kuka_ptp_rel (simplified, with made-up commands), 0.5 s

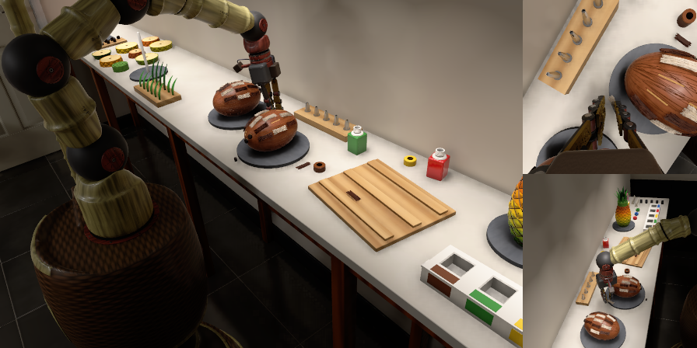R joints -24 -14 74 59 -9 59 75, 558 190 905, 10 -11 -99, -73 -68 0, 19. Torso joints 123. Base. Camera 40 -921 1510, 31 77 -55, 89 -44 -11

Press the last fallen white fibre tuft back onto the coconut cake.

PTP_REL {A1 2.33, A2 1.14, A3 -1.36, A4 0.83, A5 6.20, A6 0.09, A7 -25.34}
